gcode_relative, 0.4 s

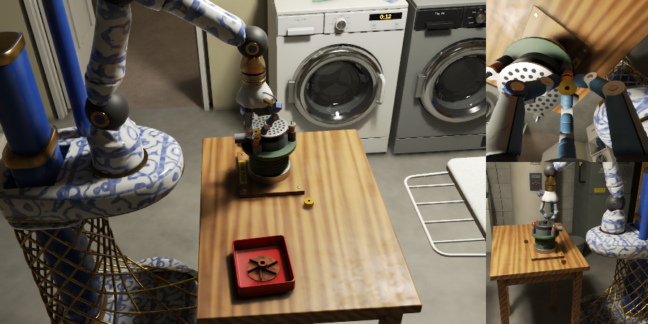R 441 -26 991, 0 0 -100, -100 -8 0, 20, tips 0 -19 146, 16 9 146, -15 9 146. Base. Camera 410 -1197 1784, -1 80 -61, 100 -3 -4

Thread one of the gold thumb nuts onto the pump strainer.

G91 G1 X0.4 Y-0.4 Z0.1 A0.1 B-0.3 C11.5 S25.3
M100 (thumb) 0.0 -10.3 3.1
M100 (index) 15.9 6.8 6.3
M100 (middle) -13.5 7.7 5.5
